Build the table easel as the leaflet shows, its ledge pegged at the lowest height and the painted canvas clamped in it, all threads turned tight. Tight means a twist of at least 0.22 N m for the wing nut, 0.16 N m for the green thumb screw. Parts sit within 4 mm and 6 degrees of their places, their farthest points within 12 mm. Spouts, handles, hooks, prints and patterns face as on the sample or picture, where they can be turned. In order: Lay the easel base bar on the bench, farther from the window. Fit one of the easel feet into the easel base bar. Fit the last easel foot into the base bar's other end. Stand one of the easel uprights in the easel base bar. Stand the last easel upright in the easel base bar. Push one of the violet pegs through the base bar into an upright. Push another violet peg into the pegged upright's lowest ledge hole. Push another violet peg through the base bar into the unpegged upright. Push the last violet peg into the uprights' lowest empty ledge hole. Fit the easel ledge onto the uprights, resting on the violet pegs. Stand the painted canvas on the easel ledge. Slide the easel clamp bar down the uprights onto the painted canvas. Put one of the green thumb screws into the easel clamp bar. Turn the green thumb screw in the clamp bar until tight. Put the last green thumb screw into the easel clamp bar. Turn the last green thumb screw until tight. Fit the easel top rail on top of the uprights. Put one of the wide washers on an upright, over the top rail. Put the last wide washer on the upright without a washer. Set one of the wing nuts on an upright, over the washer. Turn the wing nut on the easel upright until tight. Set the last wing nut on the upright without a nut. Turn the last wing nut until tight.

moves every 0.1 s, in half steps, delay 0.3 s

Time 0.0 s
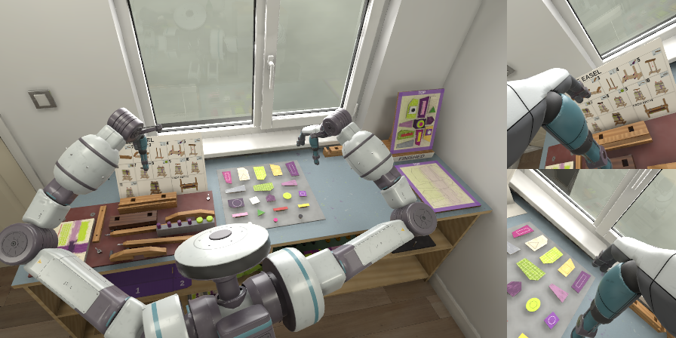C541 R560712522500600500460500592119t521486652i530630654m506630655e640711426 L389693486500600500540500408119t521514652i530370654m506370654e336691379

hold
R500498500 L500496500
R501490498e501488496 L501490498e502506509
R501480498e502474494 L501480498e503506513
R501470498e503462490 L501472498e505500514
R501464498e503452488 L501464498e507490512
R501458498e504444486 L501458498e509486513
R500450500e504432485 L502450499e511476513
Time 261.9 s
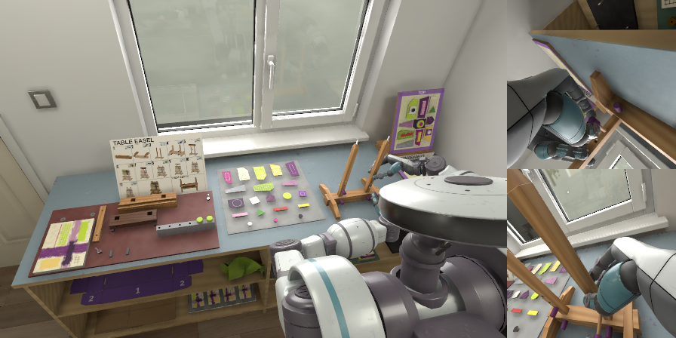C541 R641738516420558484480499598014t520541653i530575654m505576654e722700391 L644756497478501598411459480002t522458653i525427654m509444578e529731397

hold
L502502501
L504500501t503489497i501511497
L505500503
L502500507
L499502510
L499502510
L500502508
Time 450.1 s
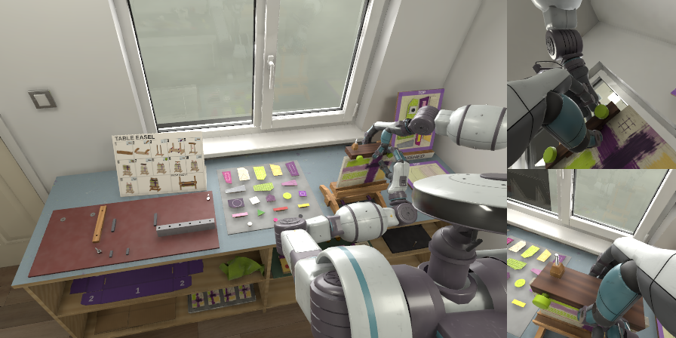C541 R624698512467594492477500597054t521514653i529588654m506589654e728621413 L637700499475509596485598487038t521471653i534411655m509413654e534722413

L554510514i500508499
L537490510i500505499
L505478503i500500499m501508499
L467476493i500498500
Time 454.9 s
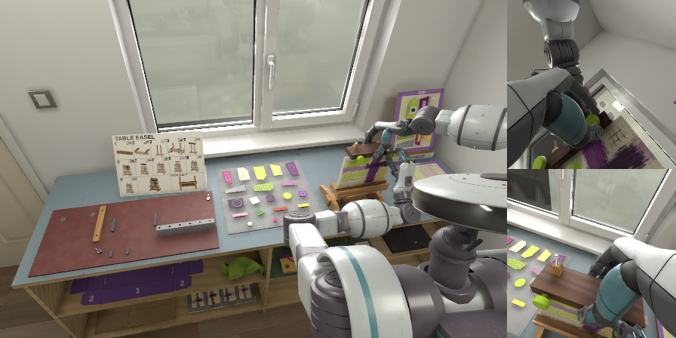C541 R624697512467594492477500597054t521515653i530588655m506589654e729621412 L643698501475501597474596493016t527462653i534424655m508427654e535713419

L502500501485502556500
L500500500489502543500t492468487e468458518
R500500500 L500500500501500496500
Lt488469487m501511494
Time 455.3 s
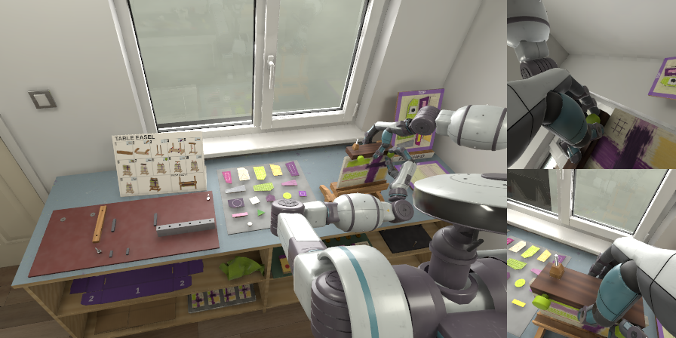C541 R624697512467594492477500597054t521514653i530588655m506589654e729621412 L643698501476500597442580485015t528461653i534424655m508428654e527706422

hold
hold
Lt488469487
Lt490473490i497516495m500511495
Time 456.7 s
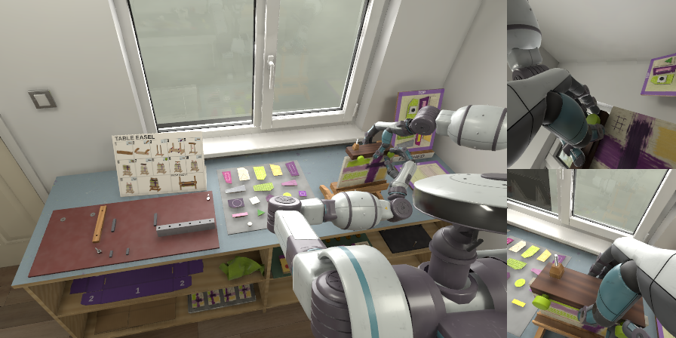C541 R624697512467594492477500597054t521515653i530588655m506589654e729621412 L643698501476500597436575484023t529464653i535419655m508423654e525705423

Lt497500500
L500500500501500498500
L502500501507500473500m500501500e523522490
L504502501513498443500
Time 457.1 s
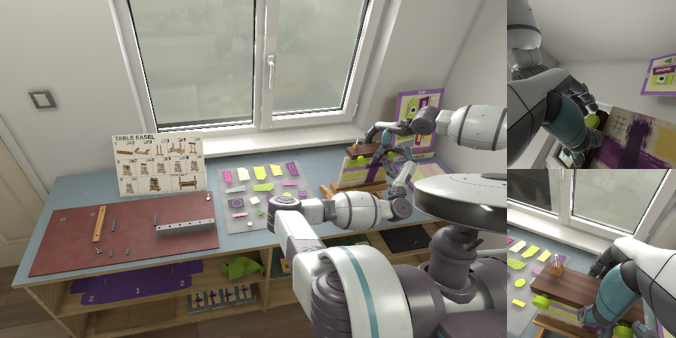C541 R624698512467594492477500597054t521515653i530588655m506589654e729621412 L643698501476500597436575484039t523472653i534413655m509412654e525705423

L504504499518498424500e575564468
L503504497522498419500
L502500499522498419500e591548468
L502502499521498421500t500498500i500502500m500502500
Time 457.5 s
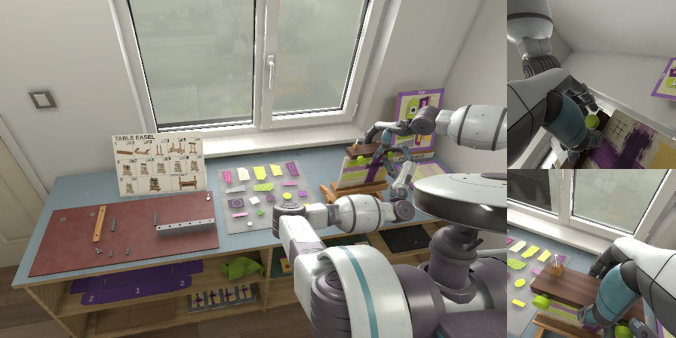C541 R624698512467594492477500597054t521515653i530588655m506589654e729621412 L643698501475501597457590488038t522471653i534413655m509413655e530709420

L500500500517498444500t500495500i500506500m500505500
Lt500494500m500506500
Lt499495500i500506500m500506500
Lt499495500i500506500m500506500
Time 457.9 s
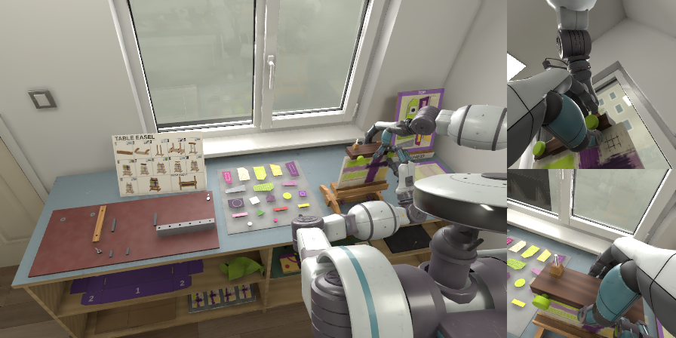C541 R624698512467594492477500597054t521515653i530588655m506589654e729621412 L644699501476501597515599503034t522469653i534415655m509415655e551721413

L501500498t500495500i500506500m500506500
Lt500495500i500507500m500506500
Lt500496499i499503499m500502499
L500500500t502482495i498508497m499508496
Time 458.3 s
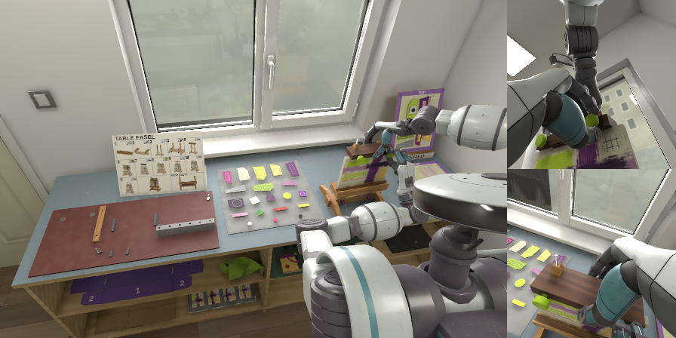C541 R624697512467594492477500597054t521515653i530588655m506589654e729621412 L643699501475500597516599504022t521464654i534422655m509421655e551721412

Lt503470489i497514494m499513493
Lt504466486i497517493m499516492
Lt504465486i497518493m499517492
hold
Li497518494
hold
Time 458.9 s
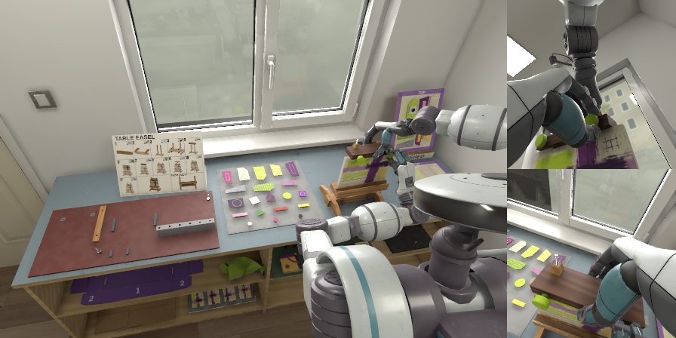C541 R624698512467594492477500597054t522514653i530588655m506589654e729621412 L644699501475500597516599504017t521461653i534425654m509423654e551721412

hold
L500500500496500514500
L500500500492500531500e463484515
L498498499488500544500
L498498499486500552500
L501500498485502556500e434468522
L501500498486502554500t498466487m500513494
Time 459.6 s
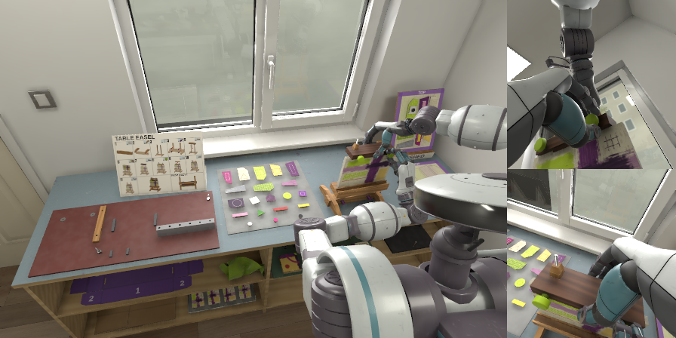C541 R625697512467594492477500597054t521515653i530588655m506589654e729621412 L644699501475500597502600500016t523461653i534424655m508425654e545719415

L501500498489502543500
R500500500 L500500500501500496500t492467486i497520492e504502499
hold
L504500501t490468486i496521492
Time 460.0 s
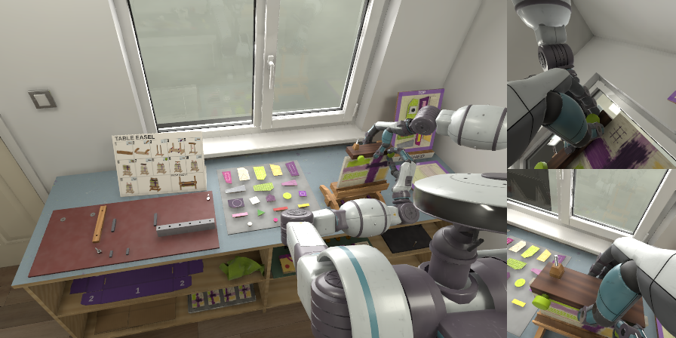C541 R625697512467594492477500597054t521514653i530588655m506589654e729621412 L643698501475500597469595492015t530460653i534423655m508428653e536714418

hold
Lt490467487i496520493
Lt492472489i497517494m500510495
Lt496488496i499507498m500504498
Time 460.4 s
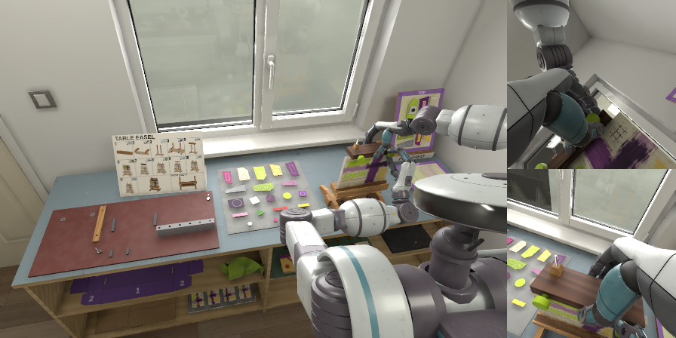C541 R625697512466594492477500597054t521515653i530588655m506589654e729621412 L643698501475500597471596492014t530460653i535423655m508427654e536714418

Lt501500500i499500500m500499500
Lt500501500i500499500
R500500500 Lm500499500
Lt499500500i500499500m500499500
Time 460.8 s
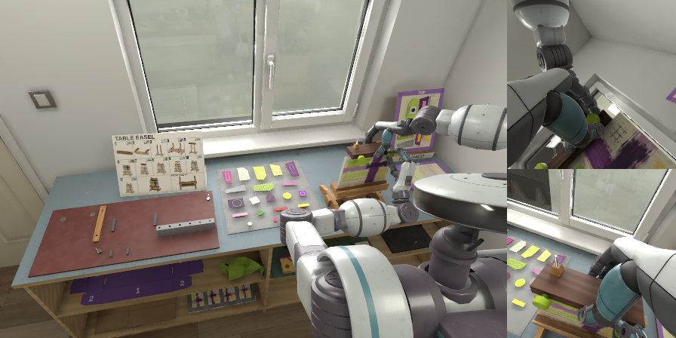C541 R625697512467594492477500597054t521515653i530588655m506589654e729621412 L643698501475500597472596492016t530461653i535423655m508427654e536715418

Lt499501500i500498500m500498500
Lt497505500i499494500m500493500
Lt493510499i499492499m501487500
Lt492510499i499492499m501487500
Lt494506500m501493501
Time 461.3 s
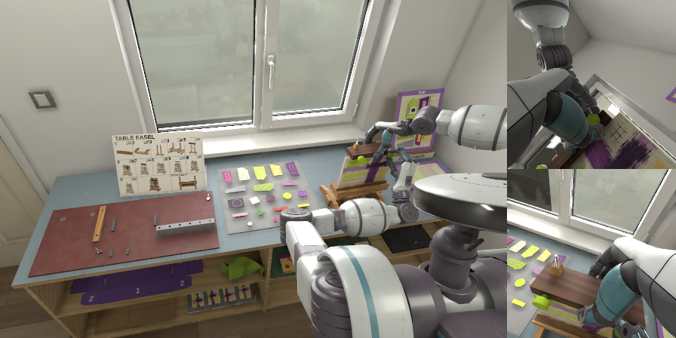C541 R625697512467594492477500597054t521515653i530588655m506589654e729621412 L643698501475500597471595492020t530463653i535421655m508425654e536714418

Lt497501500i500498500
hold
hold
hold
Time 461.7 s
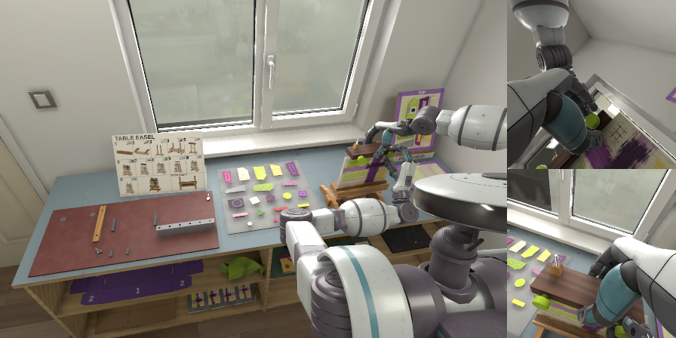C541 R625697512467594492477500597054t521515653i530588655m506589654e729621412 L643698501475500597471595492042t522473653i534412654m509411655e536714418

hold
L501500498
L503500490
L506500479
L508500471
L506500471
L505498481
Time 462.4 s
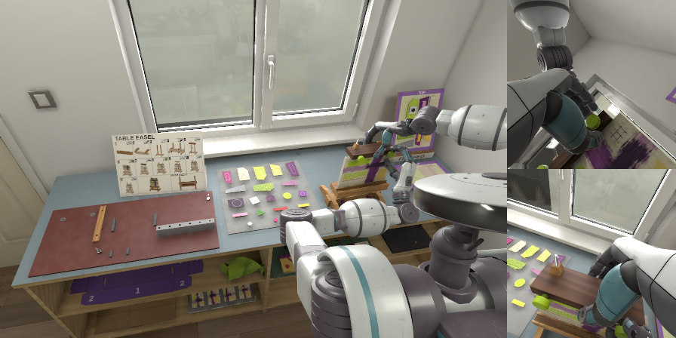C541 R625697512467594492477500597054t521515653i530588655m506589654e729621412 L644698499475500597471595492040t522472653i534412655m509412655e536715417

L502500492
hold
hold
R500494500 L505500483
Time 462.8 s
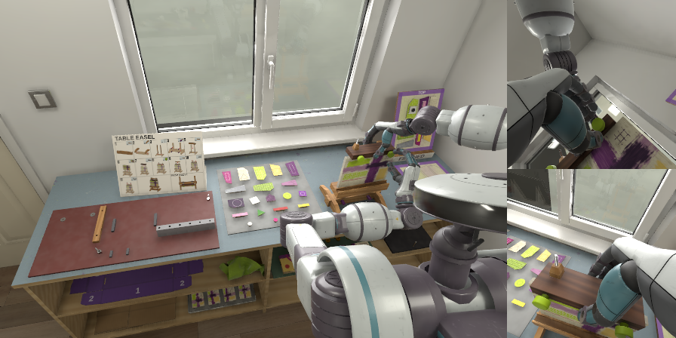C541 R625697512467594492477500597054t521515653i530588655m506589654e729621412 L645698495475500597471595492040t522472653i534412655m509412655e536717416

R500490500t503526497i499484496m501492498 L509498467e503504497
R500490500t501509499i500494499m500497499 L511500457e505506497
Rt500499500i500501500m500501500 L510498461e505506497
L507502475
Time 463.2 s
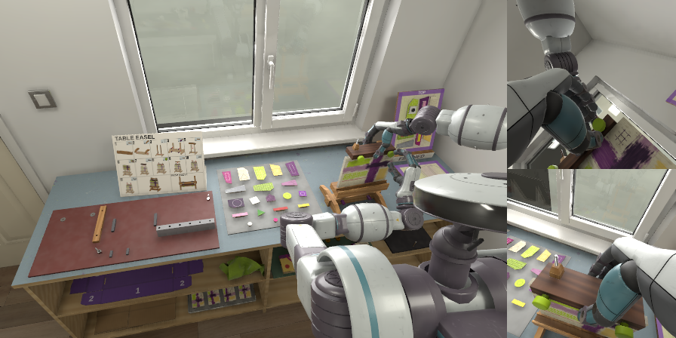C541 R625697512467594492477500597054t521515653i530588655m506589654e729621412 L645699493475500597471595492040t522472653i534412655m509412655e537717416

Ri500501500m500501500
Rt501500500i500501500m500501500
Rt500498500i500503500m500503500
Rt500496500i500508500m500508500
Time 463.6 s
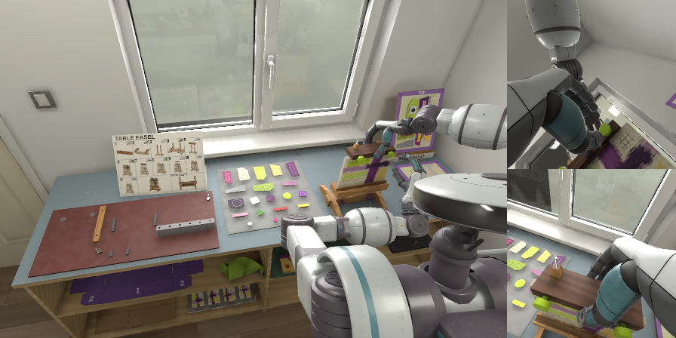C541 R625696512466594492477500597058t521512653i530590655m506591654e729620412 L647698486475500597471595492040t522472653i534412655m509412655e537718415

Rt500494500i500513500m500512500
Rt500494500i500513500m500512500
Rt500498500
R500498500t500501500 L500498500
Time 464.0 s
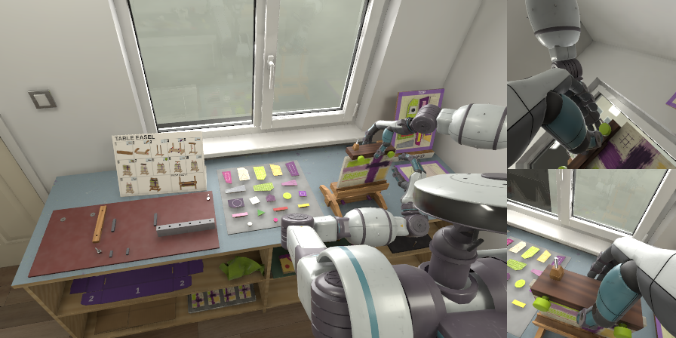C541 R625696512467594492477500597069t521508653i530598655m506598655e729620412 L647698486475500597471595492040t522472653i534412655m509412655e538718415

R506482500t500503500 L502486494
R515464498500498500500t500504500 L504472485
R523442498 L505452472
R527426499500498500500e514480477 L508438463e502484509
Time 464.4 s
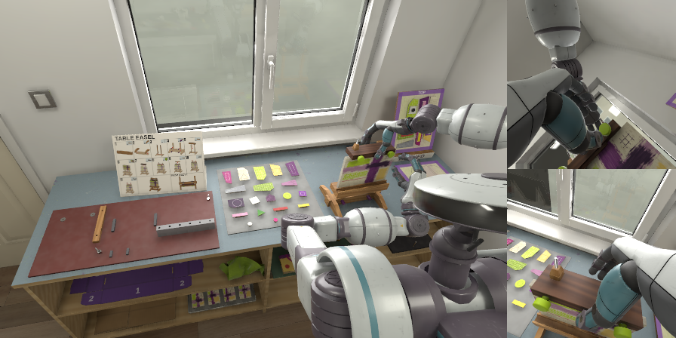C541 R625696512467594492477500597079t521507653i530606655m506606654e729620412 L647698486475500597471595492040t522472653i534412655m509412655e538718415

R524414502e510474480 L509432459e505480512
R517412505501498498500e505474483 L509436459e508484510
R510432503e501482490 L504454468e506492508
R502450501e500484494 L503466480e507492506
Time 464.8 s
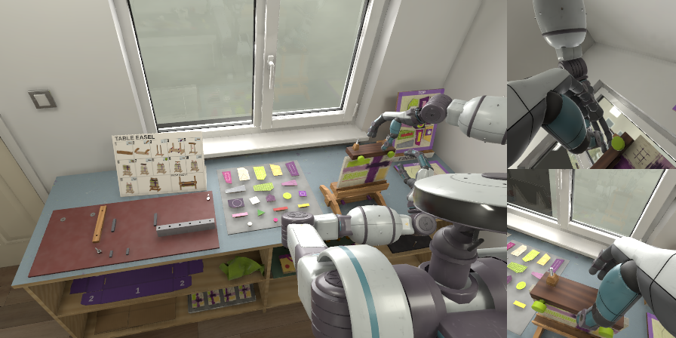C541 R630683512467594492476500597076t521510653i530606655m506606654e732618408 L649688480475500597471595492040t522472653i534412655m509412655e538717416

R498474501 L503484490
hold
hold
hold
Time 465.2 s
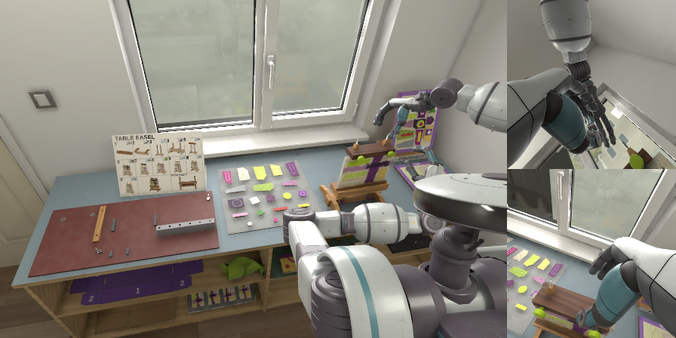C541 R631670512467594492475500597076t521510653i530606655m506606654e732614406 L650679474475500597471595492040t522472653i534412655m509412655e539714418

L500498500
B501502500
B502506499
B504511497
B506516496
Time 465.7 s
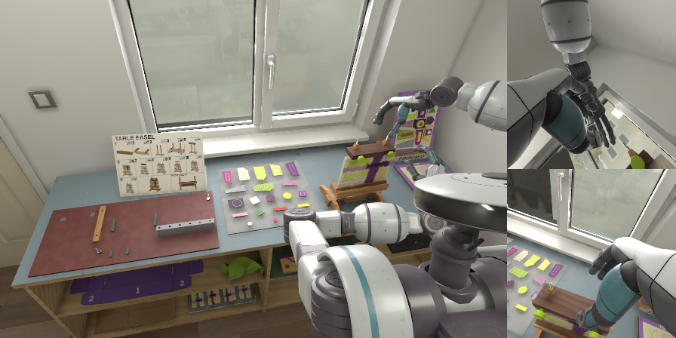C541 R631669512467594492475500597076t521510653i530606655m506606654e732613406 L650678474475500597471595492040t522472653i534412655m509412655e539714418

R496500501500500500500 B508520495
B509524495
B510527494
B511531493
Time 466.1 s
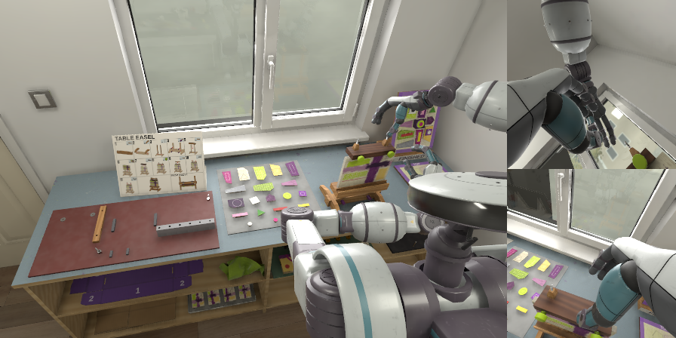C541 R629669513467594492476500597076t521510653i530606655m506606654e729613406 L647678475475500597471595492040t522472653i534412655m509412655e536714419

B512533492
R498500499 B513536491
B514537491
B515539491
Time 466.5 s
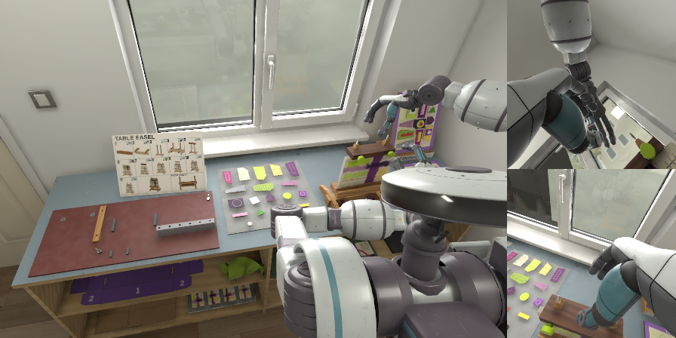C541 R621669516467594493477500597076t521510653i530606655m506606654e719614407 L639678477477500597471595493040t522472653i534412655m509412655e527714423

B515539491
B515540490
B515539490
B515538491
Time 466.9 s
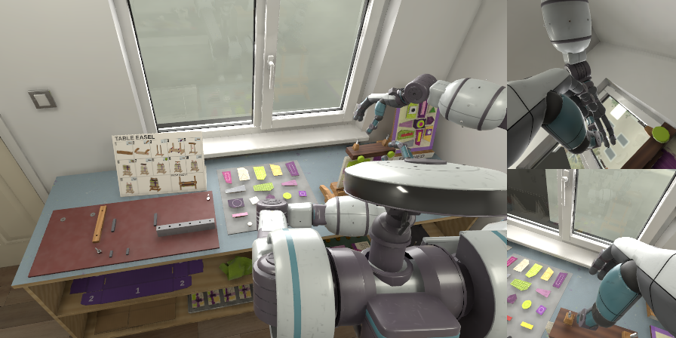C541 R610669519467594493480500598076t521510653i530606655m506606654e706614408 L627678480479500598471595494040t522472653i534412655m509412655e514714429

B514537492
B513535492
B512533492
B511529493
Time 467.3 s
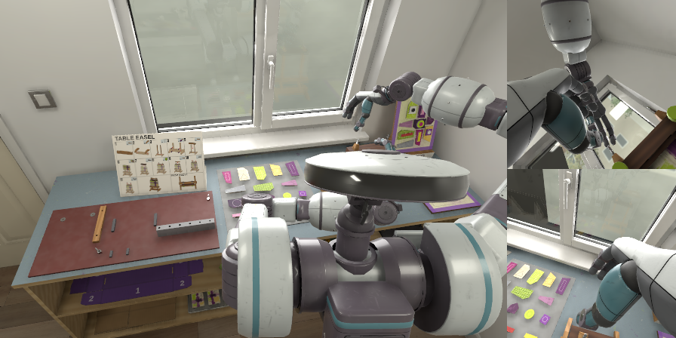C541 R597669523467594494483500599076t521510653i530606655m506606654e688614410 L613678484482500598471595495040t522472653i534412655m509412655e497714438

B510526494
B508522495
B507519495
B505514496
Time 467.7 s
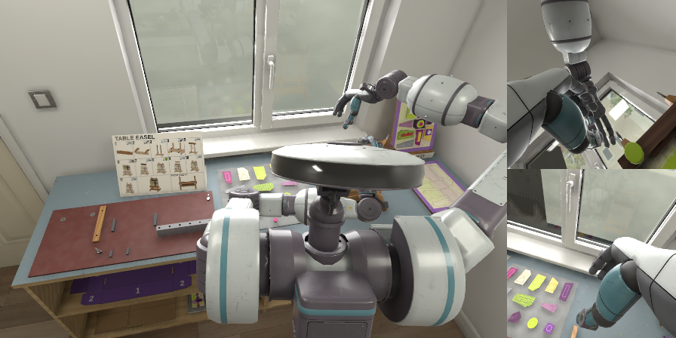C541 R588669527467594495485500599076t521510653i530606655m506606654e678614411 L603678487485500599471595495040t522472653i534412655m509412655e487714443

B503510498
B502505499
hold
hold
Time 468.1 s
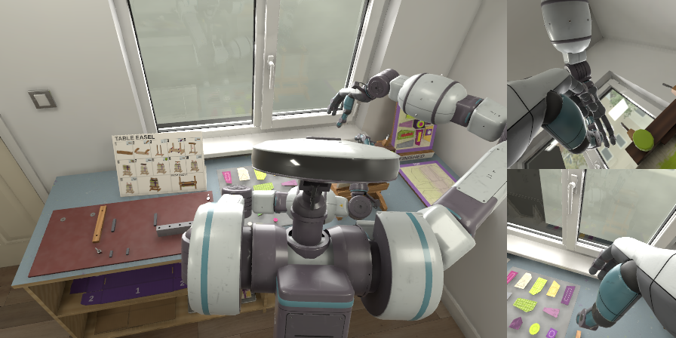C541 R584669529467594495486500599076t521510653i530606655m506606654e673614412 L598678489486500599470595496040t522472653i534412655m509412655e483714446

hold
hold
hold
hold
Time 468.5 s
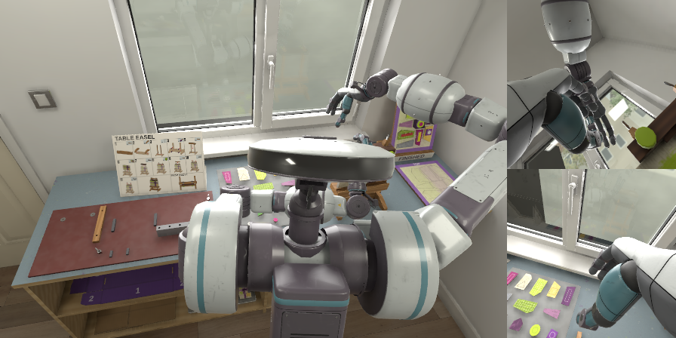C541 R583669529466594496487500599076t521510653i530606655m506606654e672614412 L598678489486500599470595496040t522472653i534412655m509412655e482714446

hold
hold
R520492503 L484504500495504505500m500501499
R539484508 L461510498489506510500
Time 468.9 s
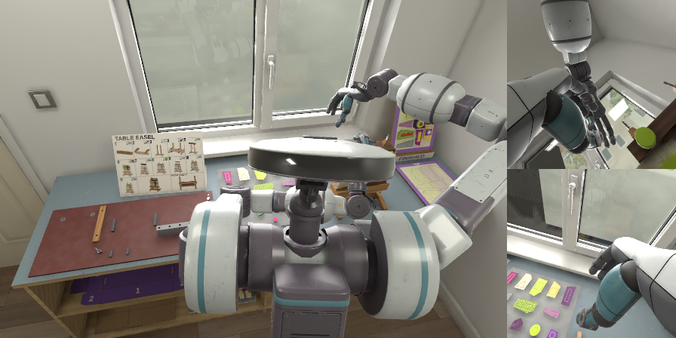C541 R583669529466594496486500599076t521510653i530606655m506606654e672614412 L597678489486500599470595496040t522472653i534412655m509412655e482714446

R567472514 L428516497481512516500e401496505
R583464516 L405520497476516520500e368486504
R598458520 L382518501472518521500e341474499
R602458521 L369518500469516523500e329462489
